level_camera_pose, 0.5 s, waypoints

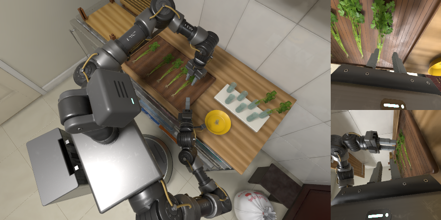R 124 801 362, 10 5 99, 10 99 -6, 22. L 153 847 516, -19 97 -17, 65 0 -76, 38. Base. Camera 919, 0 93 36, 100 0 0
R531700341510505599510599494022 L538712379481597483565500424038 B500500500

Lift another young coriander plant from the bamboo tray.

R528700343507500600500600500022 L533713382474593475570500429038
